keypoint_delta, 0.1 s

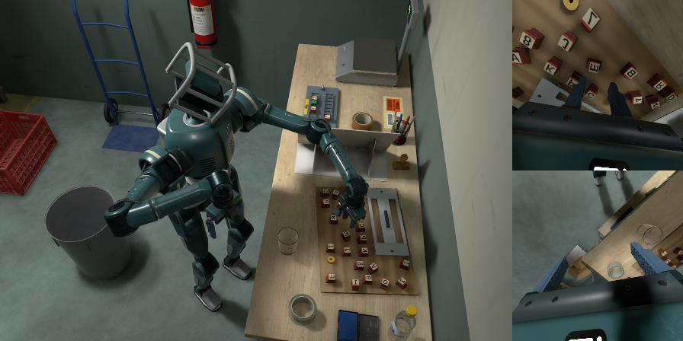R -131 1215 808, 0 100 0, 66 0 76, 110. L 324 1448 963, 0 100 0, -41 0 91, 39. Base. Camera 1560, -2 76 65, 100 3 0

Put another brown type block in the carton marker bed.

R500500500 L497512488502500500500500500 B500500500
